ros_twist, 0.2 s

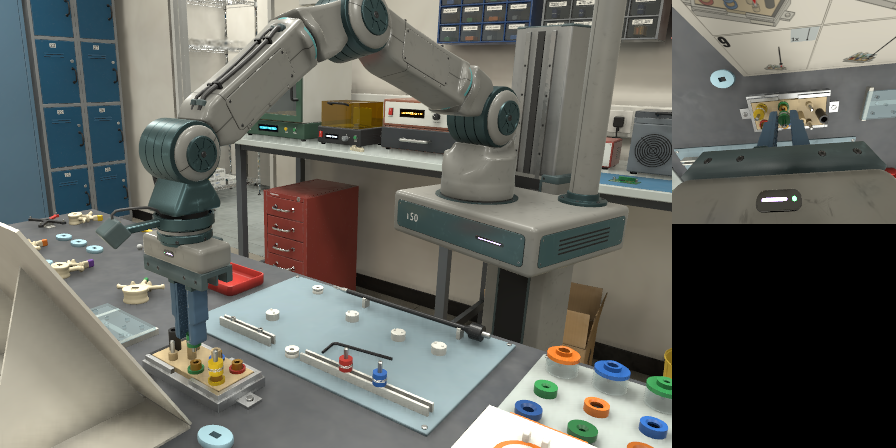R 713 120 74, 0 0 -100, 29 -96 0, 17. Camera 922 724 385, -56 -79 -27, -82 57 2

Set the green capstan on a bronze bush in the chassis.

twist: {linear: {x: 0.001, y: 0.001, z: -0.020}, angular: {x: 0.00, y: 0.00, z: 0.00}}
gripper: {position: 0.000}
